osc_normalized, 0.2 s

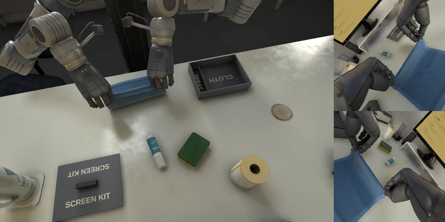R 409 -246 820, -2 0 -100, 97 26 -2, 0, tips 15 37 124, 22 52 126, 4 50 126, -13 47 121, -27 49 109. L 435 -79 820, -1 1 -100, -82 58 1, 0, tips 15 -37 125, 21 -52 126, 2 -50 127, -13 -47 122, -28 -49 109. Camera 799 -208 1296, -47 20 -86, 46 89 -5

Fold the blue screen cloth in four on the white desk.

[-0.193, 0.033, -0.038, 0.007, -0.018, 0.000, 1.00, 0.000, 0.000, 0.000, 0.000, 0.000, 0.000, 0.000, 0.000, 0.000, 0.000, 0.000, 0.000, 0.000, 0.000, 0.000, -0.197, 0.039, -0.033, -0.002, -0.003, 0.001, 1.00, 0.000, 0.000, 0.000, 0.000, 0.000, 0.000, 0.000, 0.000, 0.000, 0.000, 0.000, 0.000, 0.000, 0.000, 0.000]
